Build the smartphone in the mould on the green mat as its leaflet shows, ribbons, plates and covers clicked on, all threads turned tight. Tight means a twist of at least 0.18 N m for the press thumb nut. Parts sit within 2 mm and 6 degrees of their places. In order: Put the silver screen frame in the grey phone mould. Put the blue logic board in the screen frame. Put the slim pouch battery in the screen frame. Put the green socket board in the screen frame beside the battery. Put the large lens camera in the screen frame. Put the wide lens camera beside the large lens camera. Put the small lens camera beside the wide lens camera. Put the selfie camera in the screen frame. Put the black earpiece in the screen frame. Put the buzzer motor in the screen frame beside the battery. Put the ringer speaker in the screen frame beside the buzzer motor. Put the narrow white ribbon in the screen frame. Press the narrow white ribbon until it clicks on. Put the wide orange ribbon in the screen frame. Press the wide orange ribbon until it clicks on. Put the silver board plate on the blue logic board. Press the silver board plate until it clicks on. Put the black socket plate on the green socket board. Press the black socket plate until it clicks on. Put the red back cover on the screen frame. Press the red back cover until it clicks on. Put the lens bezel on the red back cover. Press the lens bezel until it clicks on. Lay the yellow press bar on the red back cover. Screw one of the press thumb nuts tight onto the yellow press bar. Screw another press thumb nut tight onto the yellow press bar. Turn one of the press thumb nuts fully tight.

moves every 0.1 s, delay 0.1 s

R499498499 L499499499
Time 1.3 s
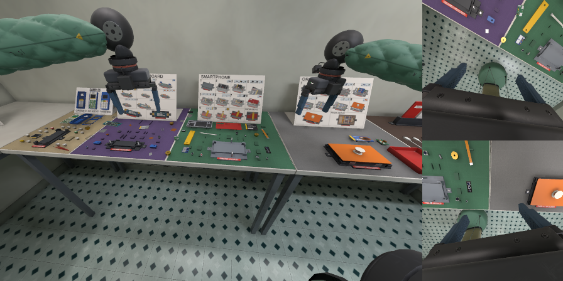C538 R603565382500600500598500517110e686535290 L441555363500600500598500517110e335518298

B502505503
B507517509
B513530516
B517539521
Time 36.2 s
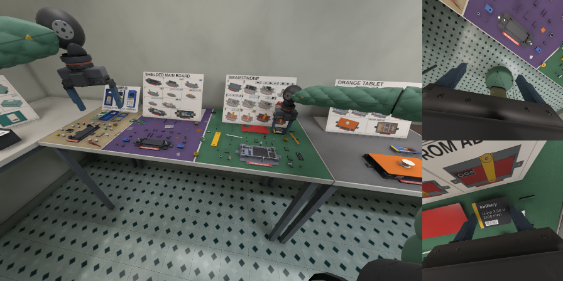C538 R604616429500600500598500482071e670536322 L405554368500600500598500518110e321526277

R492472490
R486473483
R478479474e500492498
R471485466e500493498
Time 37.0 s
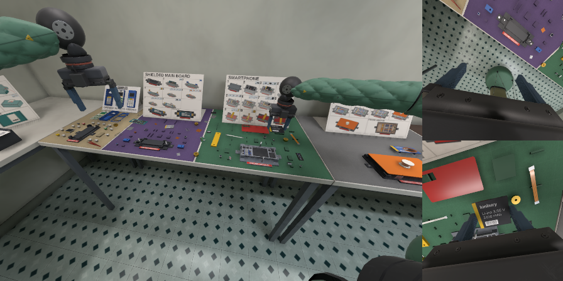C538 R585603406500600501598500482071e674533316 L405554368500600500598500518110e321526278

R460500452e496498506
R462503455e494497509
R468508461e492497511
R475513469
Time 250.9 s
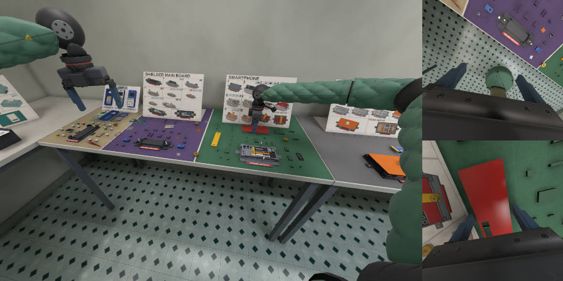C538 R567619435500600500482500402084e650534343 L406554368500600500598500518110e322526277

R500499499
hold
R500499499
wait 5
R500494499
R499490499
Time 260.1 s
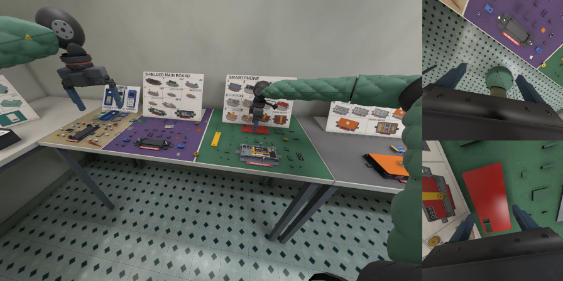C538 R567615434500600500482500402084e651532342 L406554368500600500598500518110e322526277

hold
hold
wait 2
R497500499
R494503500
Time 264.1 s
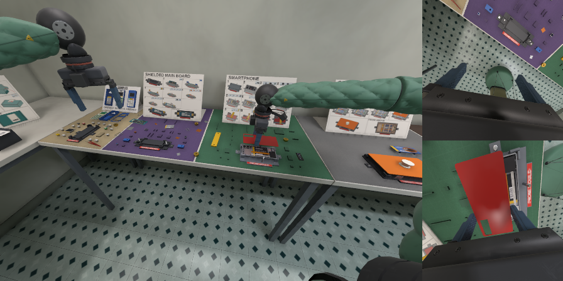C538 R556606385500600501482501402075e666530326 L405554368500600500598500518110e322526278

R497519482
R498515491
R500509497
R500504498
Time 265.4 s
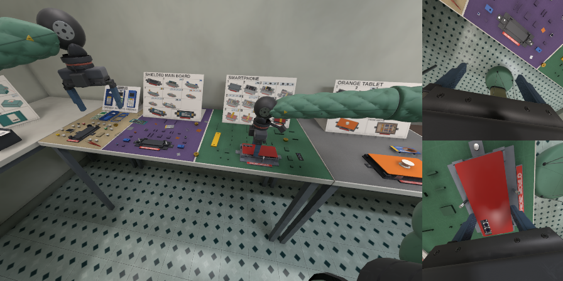C538 R555614380500600500482500402075e666533326 L405555368500600500598500518110e322526278

hold
hold
R500500499
R500502499
R500502499
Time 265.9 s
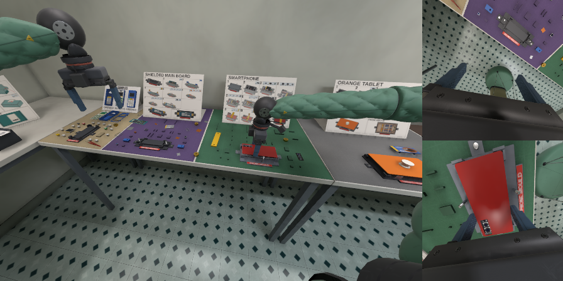C538 R555615380500600500482500402075e666533326 L405555368500600500598500518110e322526278

R500501499
hold
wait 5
R500499500
hold
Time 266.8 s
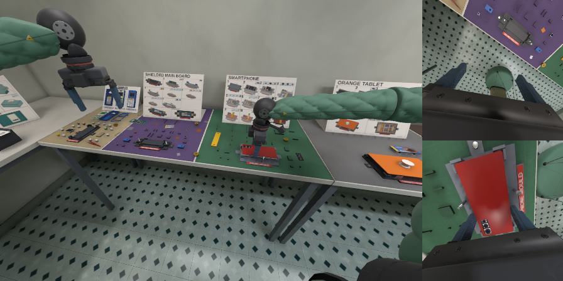C538 R555615380500600500482500402075e666534327 L405555368500600500598500518110e322526278

hold
hold
R500498499501499500505
hold
R500498499500500500500
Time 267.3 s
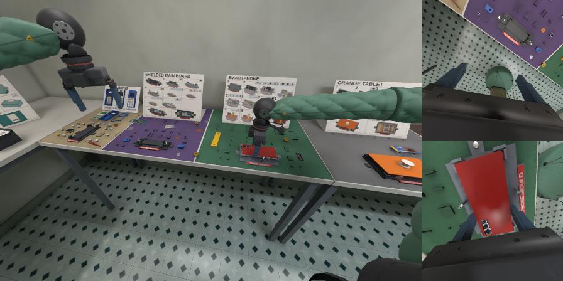C538 R555615381500600500483500401080e666534326 L405555368500600500598500518110e322526278

R500499499
hold
hold
hold
R500497499
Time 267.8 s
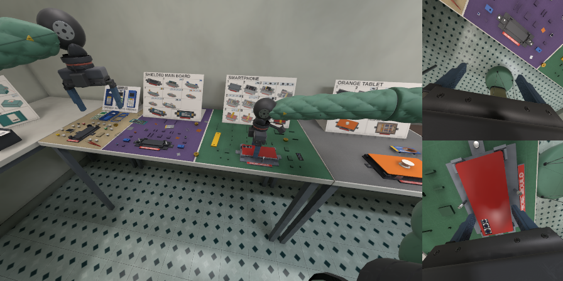C538 R555615381500600500483500401080e666534326 L405555368500600500598500518110e322526278

R500496499500500500460
R502495498500500500460
R505495498500500500460
R510496497500500500460
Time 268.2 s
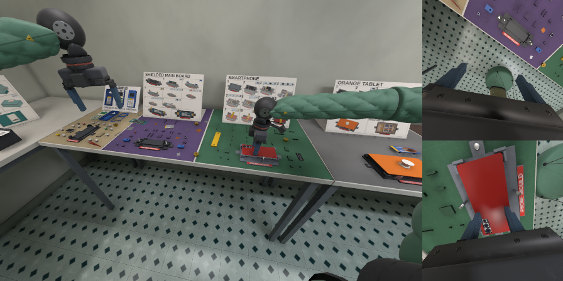C538 R556614380500600500483500401040e667534325 L405555368500600500598500518110e322526278

R512498497500500500460
R510499497
R505500498e500497500
R502501499e496496504
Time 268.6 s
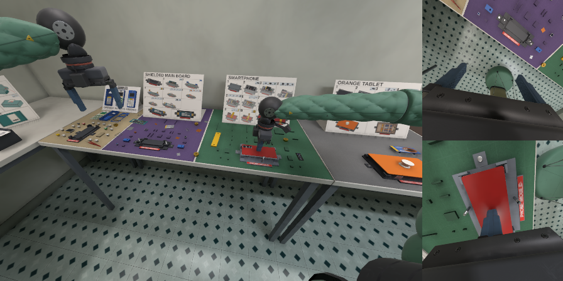C538 R560614380500600500483500401000e670535322 L405554368500600500598500518110e321526278

R500503499e497502505
R500508499e495504507
R500511499
R500512499
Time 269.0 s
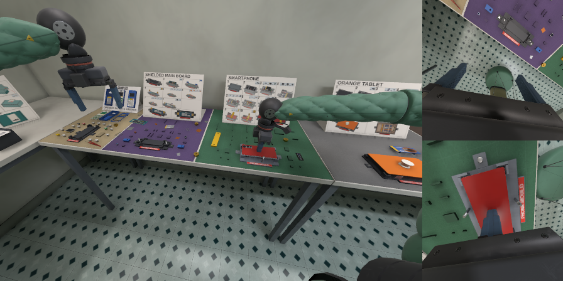C538 R560615380500600500483500401000e670535323 L405554368500600500598500518110e322526278

R500510499
R500504499
R500499499
R500497499
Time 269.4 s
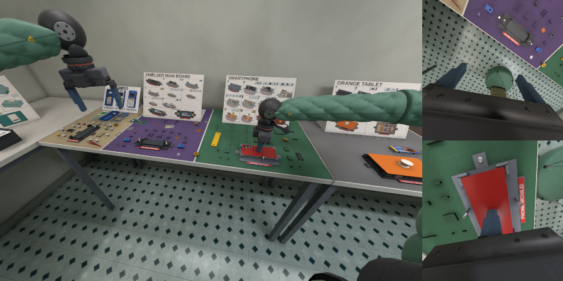C538 R560615380500600500483500401000e670535323 L405555369500600500598500518110e322526278

hold
hold
hold
hold
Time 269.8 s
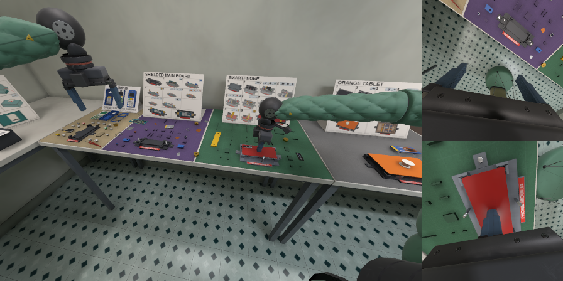C538 R560615380500600500483500401000e670535322 L405554368500600500598500518110e322526278

hold
R501496499
R503493499
R510490498
R519489497500500500540
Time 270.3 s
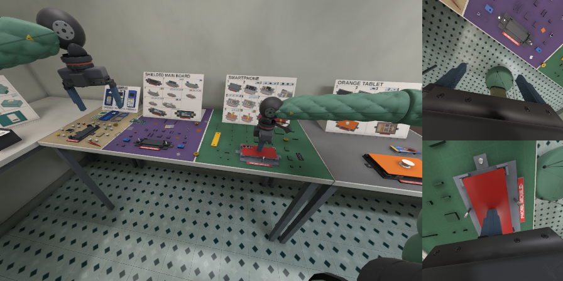C538 R561613380500600500483500401000e672535320 L405554368500600500598500518110e322526278

R531489496500499500540
R542491496500499500540e522511468
R552494496500499500540e524514461
R557497495500499500534e523519458
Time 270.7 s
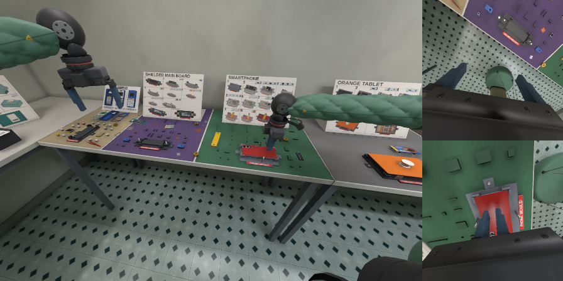C538 R576610378500600500484500401036e681540304 L405555368500600500598500518110e322526278

R558499495e521522457
R556500495500499499500e518522460
R551504496e514520465
R542508496500499499500
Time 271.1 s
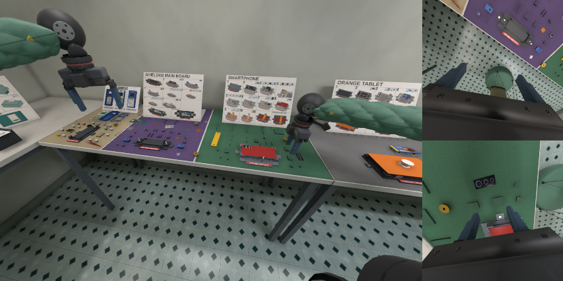C538 R601610377499600500486500401059e690551285 L405554368500600500598500518110e321526278

R529511497
R519512498
R509510499
R503507498
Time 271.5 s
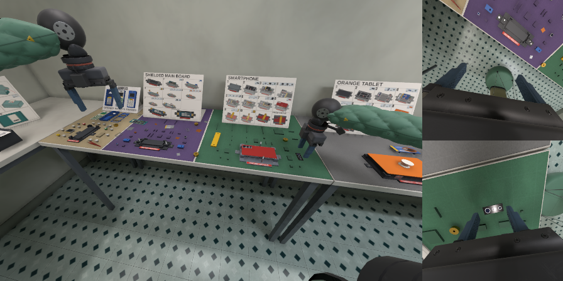C538 R612615376500600500486500401059e692555278 L405555369500600500598500518110e321527278

R500502498
R499500499
hold
R499498499
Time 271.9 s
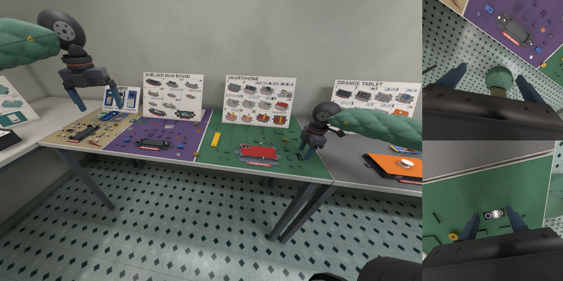C538 R613617376500600500486500401059e692555278 L405555368500600500598500518110e321526278

hold
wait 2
R499500499
R498503499
R498505499
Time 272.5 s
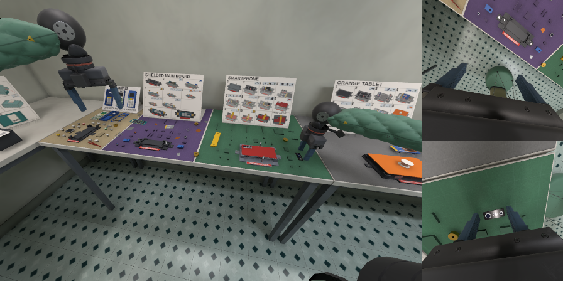C538 R613618376500600500486500401059e692555278 L405555368500600500598500518110e321526278

R498505499
R499504499
R499503498
R500502498
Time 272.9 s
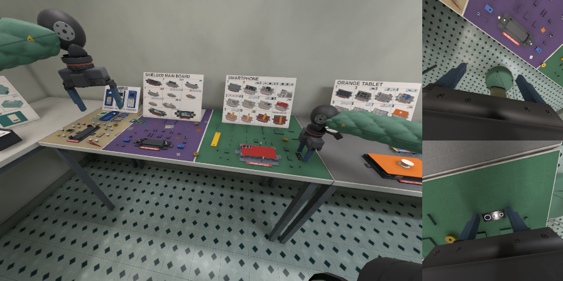C538 R612620376500600500486500401059e692555278 L405555368500600500598500518110e321526278

R500501499
hold
hold
R499498499500500500497
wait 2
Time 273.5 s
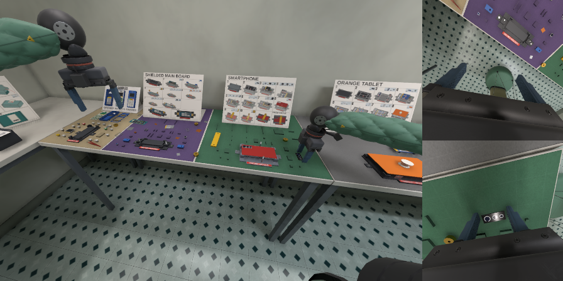C538 R612621376500600500486500401059e692555278 L405555368500600500598500518110e321526278

R499498499500500500497
hold
R500498499501500500497
hold
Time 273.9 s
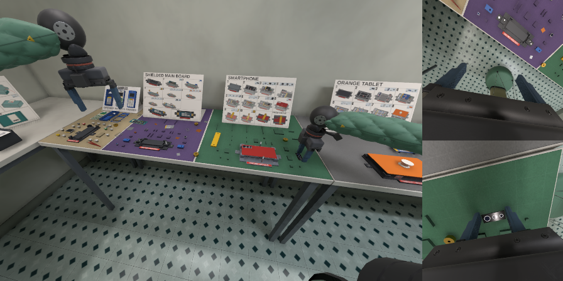C538 R612621376500600500486500401051e692555278 L405555368500600500598500518110e321526278

R499498499500500500497
hold
hold
hold
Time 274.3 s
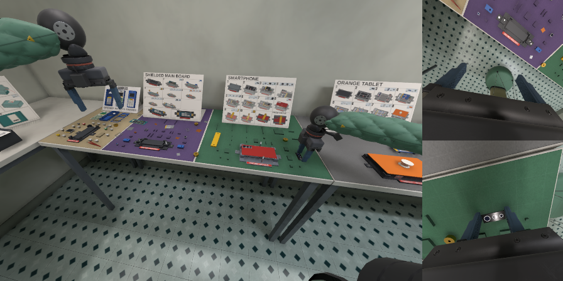C538 R612621376500600500486500401051e692555278 L405555368500600500598500518110e321527278

hold
R500495499
R499491499
R496485500500498500500
R490481500500494500500
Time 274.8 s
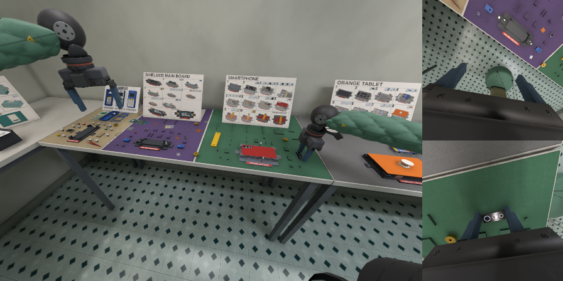C538 R612619376500600500486500401051e692555279 L405555368500600500598500518110e321526278

R480480503500487500500
R470482506500480500500
R457487509500471500500e485475542
R448493510500465500500
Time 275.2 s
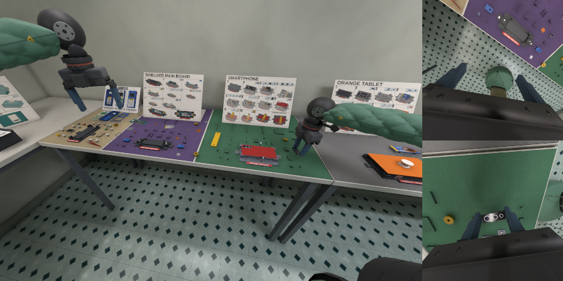C538 R602612378500600500510500400051e688549290 L405555369500600500598500518110e321527278

R444495511500462499500
R441498511500460500500
R441498512500460501500e466476557
R442498511500461501500e462477556
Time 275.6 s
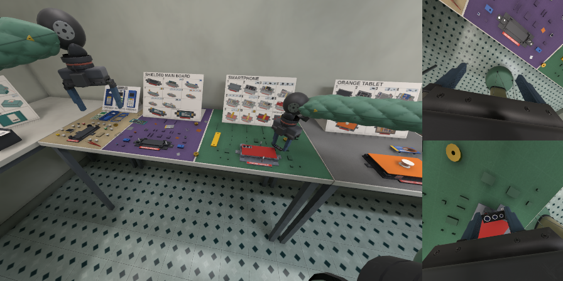C538 R578611384500600500563500422051e677537312 L405554368500600500598500518110e322526278

R444499510500462500500e461480553
R499499499500499500500
hold
R499499500
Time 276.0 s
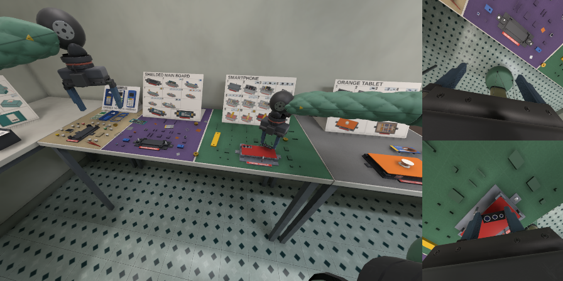C538 R572610385502600499575498434051e674535316 L405554368500600500598500518110e321526278

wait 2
R499499500
R500499499
R501498499
hold
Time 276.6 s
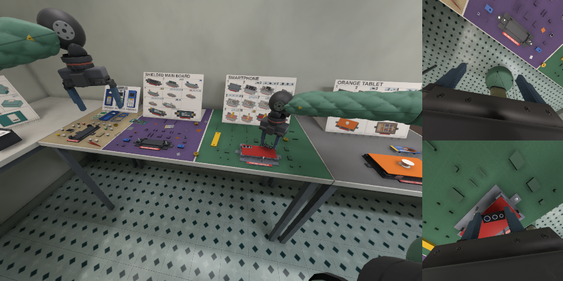C538 R572610385502600499575498434051e674536315 L405554368500600500598500518110e321526278

R501495498501501501500
R501493498502501502500
R501492498
R501492499
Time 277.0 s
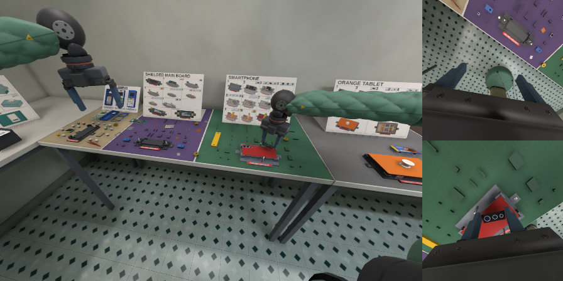C538 R572609384500600500575500434051e676536314 L405554368500600500598500518110e322526278

R500495499500500501500
R500497499
hold
hold
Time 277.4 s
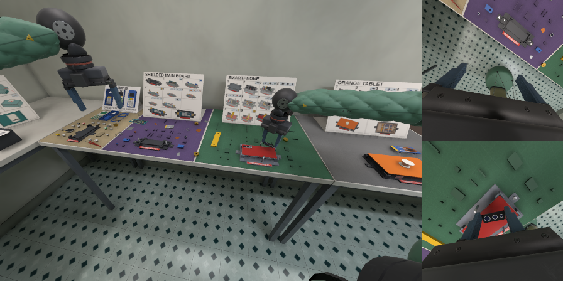C538 R572607384499600500575501434051e676536313 L405554368500600500598500518110e321526278

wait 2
R498497499500499500500
R495494500500497500500
R487492502500492500500
R478492504500486499500
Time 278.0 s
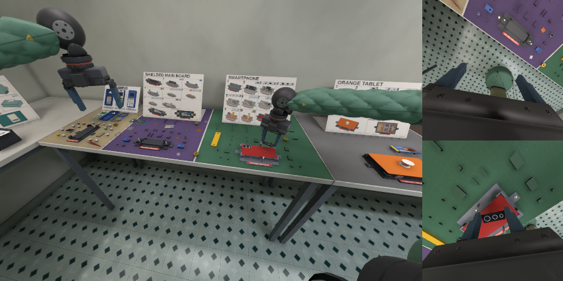C538 R571606385499600500577501437051e676536313 L405554368500600500598500518110e321526278

R468494506500480499500e476486532
R461497508501476500500e471485536
R462504508501476500500e470490536
R467511506500479500500e472496533
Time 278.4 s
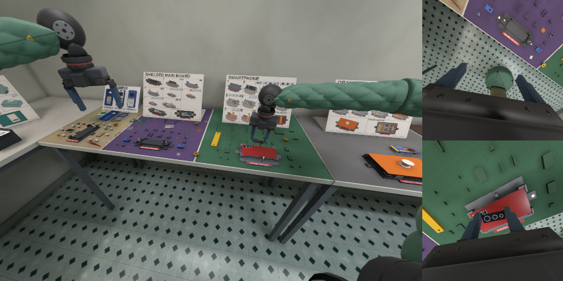C538 R555606388500600501594500467051e665530327 L405555368500600500598500518110e322526278

R477514504500485500500e479501525
R487514502500491501500e485504517
R495511500
R499508499
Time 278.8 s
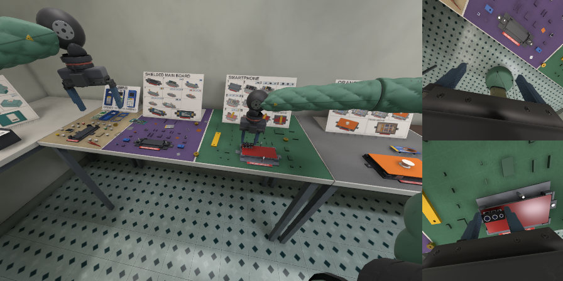C538 R549611390499600500598501482051e660530333 L406554368500600500598500518110e322526277

R500503498501500500500
hold
R500499499
hold
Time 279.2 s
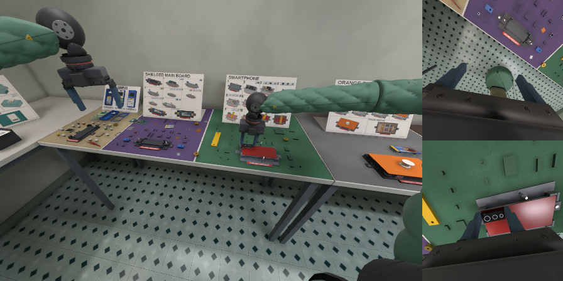C538 R548613390499600501598501482051e660531334 L405554368500600500598500518110e322526278

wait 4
R501498499
hold
hold
hold
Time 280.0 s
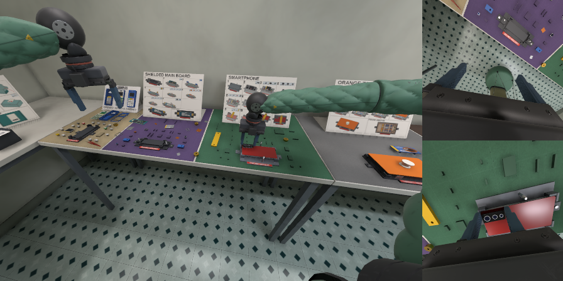C538 R549613390499600501598501482051e660531334 L405554368500600500598500518110e322526278

R500500499
R500502499
hold
R500500500
hold
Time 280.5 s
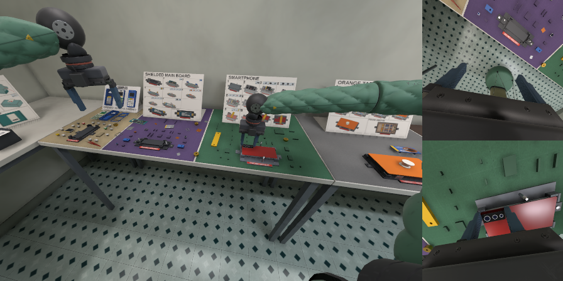C538 R549614390499600501598501482051e660531334 L405554368500600500598500518110e322526278

R500499499
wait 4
R499499499
hold
hold
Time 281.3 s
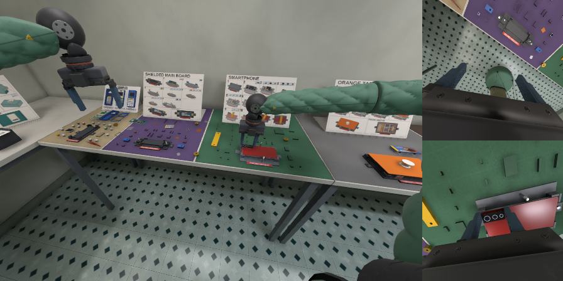C538 R548614390499600501598501482051e659531334 L405554368500600500598500518110e322526278

hold
hold
hold
hold
R500498499
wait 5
R500499498
hold
R500499499
hold
